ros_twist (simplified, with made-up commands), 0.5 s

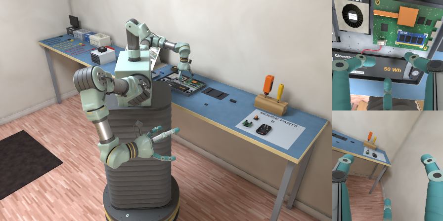R 177 -486 1100, 88 47 -8, 47 -88 -4, 142, tips 0 -82 147, 71 41 147, -71 41 147. L 332 487 888, 0 0 -100, 99 -13 0, 62, tips 0 48 147, 30 -17 137, -30 -17 137. Base. Camera 137 -1358 1788, 3 84 -53, 100 -4 -1

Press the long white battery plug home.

right_twist: {linear: {x: 0.000, y: 0.000, z: 0.000}, angular: {x: 0.00, y: 0.00, z: 0.00}}
right_gripper: {position: 0.142}
right_thumb: {thumb_x: 0.000, thumb_y: 0.000, thumb_z: 0.000}
right_index: {index_x: 0.000, index_y: 0.000, index_z: 0.000}
right_middle: {middle_x: 0.000, middle_y: 0.000, middle_z: 0.000}
left_twist: {linear: {x: 0.006, y: 0.026, z: -0.003}, angular: {x: 0.00, y: 0.01, z: 0.63}}
left_gripper: {position: 0.030}
left_thumb: {thumb_x: 0.000, thumb_y: -0.038, thumb_z: -0.028}
left_index: {index_x: -0.014, index_y: 0.010, index_z: 0.001}
left_middle: {middle_x: 0.017, middle_y: 0.009, middle_z: 0.000}
cmd_vel: {linear: {x: 0.000, y: 0.000}, angular: {z: 0.000}}
